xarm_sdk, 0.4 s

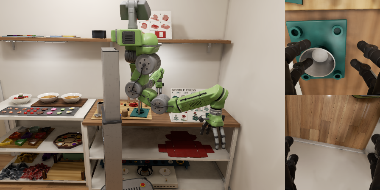R 378 -423 987, 0 0 -100, 0 100 0, 126, tips 18 -74 147, 18 74 147, -18 74 147, -18 -74 147. L 406 584 910, -1 0 -100, 27 96 0, 77, tips 19 49 147, 18 -44 147, -18 -44 147, -18 42 146. Base. Camera -201 -1240 1522, 22 93 -30, 97 -23 1
right.set_servo_cartesian([378.5, -422.9, 986.6, 179.9, -0.1, 180.0])
right.set_gripper_position(850)
right.move_thumb(18.4, -73.8, 146.7)
right.move_index(18.4, 73.7, 146.7)
right.move_middle(-18.4, 73.7, 146.7)
right.move_ring(-18.4, -73.7, 146.7)
left.set_servo_cartesian([406.4, 583.8, 909.8, -180.0, -0.6, 164.2])
left.set_gripper_position(518)
left.move_thumb(18.6, 48.8, 146.5)
left.move_index(18.4, -44.1, 146.7)
left.move_middle(-18.4, -43.9, 146.7)
left.move_ring(-18.4, 42.2, 146.4)
base.move(0.0, 0.0, 0.0)

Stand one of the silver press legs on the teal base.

right.set_servo_cartesian([378.6, -422.7, 986.7, 180.0, -0.2, 180.0])
left.set_servo_cartesian([342.2, 653.9, 934.0, -180.1, 0.1, 164.7])
left.set_gripper_position(400)
left.move_thumb(18.1, 40.6, 146.5)
left.move_index(18.4, -35.5, 146.7)
left.move_middle(-18.4, -35.4, 146.7)
left.move_ring(-18.4, 34.7, 146.4)
base.move(-0.1, 0.0, 0.0)
